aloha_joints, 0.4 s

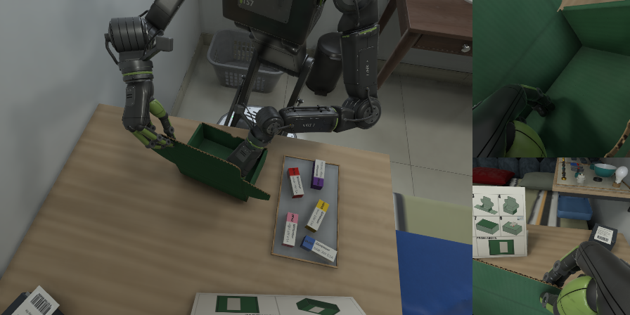R joints 58 13 -34 92 43 -83 52, 579 1 291, -2 53 -85, 100 7 2, 0, tips 15 38 124, 23 51 126, 7 51 124, -10 40 64, -21 40 57. L joints 26 33 -47 109 21 -69 35, 460 113 16, 1 -1 -100, -95 32 -1, 77, tips 14 2 124, 24 -90 125, 6 -90 124, -10 -40 65, -21 -39 58. Torso joints 434. Base. Camera 778 271 798, -41 -20 -89, -48 88 2
[0.446, 0.575, -0.827, 1.908, 0.368, -1.200, 0.603, 0.80, 0.014, 0.002, 0.124, 0.024, -0.090, 0.125, 0.006, -0.090, 0.124, -0.010, -0.040, 0.065, -0.021, -0.039, 0.058, 1.019, 0.225, -0.592, 1.610, 0.748, -1.456, 0.905, 0.00, 0.015, 0.038, 0.124, 0.023, 0.051, 0.126, 0.007, 0.051, 0.124, -0.010, 0.040, 0.064, -0.021, 0.040, 0.057, 0.434, 0.000, 0.000, 0.000]

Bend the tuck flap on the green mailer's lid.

[0.421, 0.577, -0.837, 1.885, 0.345, -1.165, 0.606, 0.64, 0.015, -0.004, 0.125, 0.024, -0.091, 0.126, 0.006, -0.091, 0.125, -0.010, -0.040, 0.065, -0.021, -0.039, 0.058, 0.949, 0.260, -0.601, 1.733, 0.667, -1.374, 0.910, 0.00, 0.018, 0.064, 0.112, 0.019, 0.036, 0.119, 0.005, 0.040, 0.118, -0.010, 0.040, 0.059, -0.021, 0.040, 0.055, 0.433, 0.000, 0.000, 0.000]
